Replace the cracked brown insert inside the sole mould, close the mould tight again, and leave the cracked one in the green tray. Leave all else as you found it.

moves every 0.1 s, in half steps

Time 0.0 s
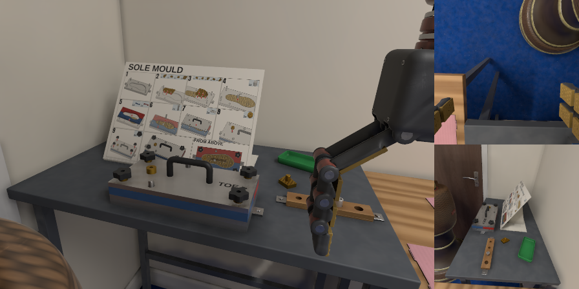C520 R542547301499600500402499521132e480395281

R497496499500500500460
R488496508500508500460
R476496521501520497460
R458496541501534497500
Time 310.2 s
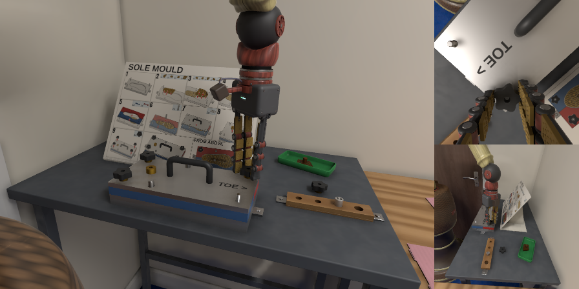C520 R517563381500600500457500590033e477414323

R497498499501612502500
R497498499503612501500
R497498499502610499500
R499498498502610499500
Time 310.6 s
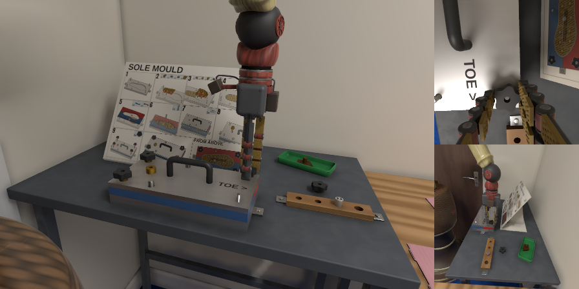C520 R517563381500600499537500593033e477414323

R499498498503612501500
R499498498503612501500
R499498498502604499511
R499496498500568500500
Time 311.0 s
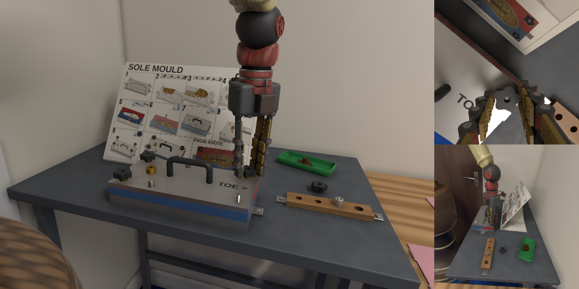C520 R517563381500600500593500537033e477415323

R499496498500530500500
hold
hold
hold
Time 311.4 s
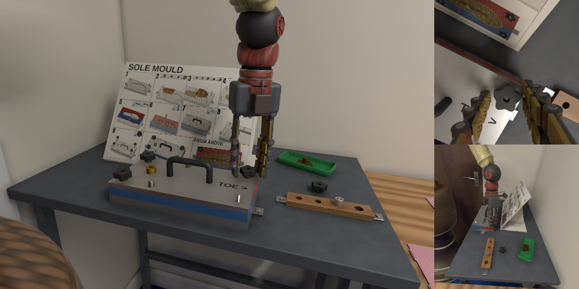C520 R517563381500600499597500524044e477414323

hold
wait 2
R499498498502454499500
R499498498500408500500
R499496498500390500500
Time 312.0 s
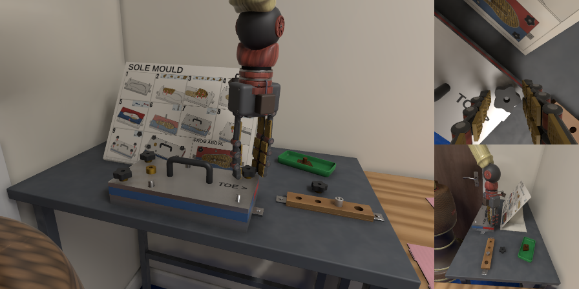C520 R517564381500600500589500546044e477415323

R497496499500388500500
R498496497500388500500
R498496497500388500500
R499496498500388500500
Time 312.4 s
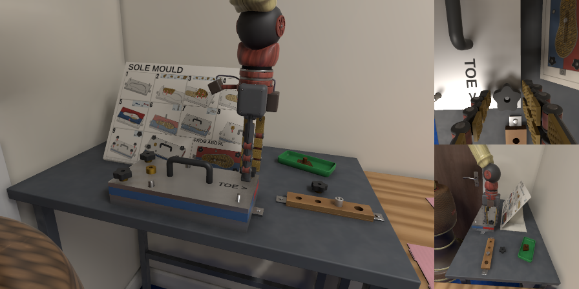C520 R517563381500600500516500599044e477414323

R499498498499388498500
R499498498499388498500
R497496499500388500500
R497496499500388500500
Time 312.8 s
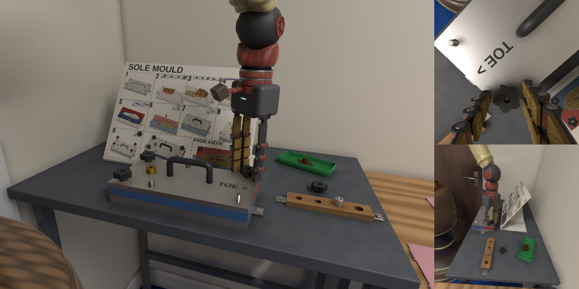C520 R517563381500600500437500578044e477415323

R499496498500388500500
R499498498500388500500
R499496498502388499500
R499496498502388499500
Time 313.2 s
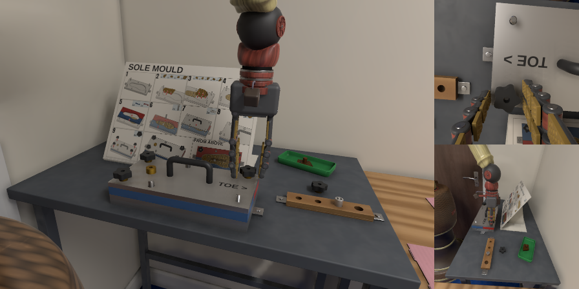C520 R517564381500600500400500505044e477415323

R499496498499388498500
R499498498499388498500
R497498499500388500500
R497496499500388500500
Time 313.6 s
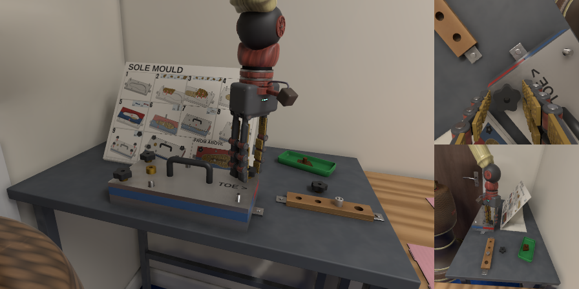C520 R517564381500600500430500429044e477415323

R499496498502388499500
R499496498502388499500
R498496497499388498479
R497496499499388498500
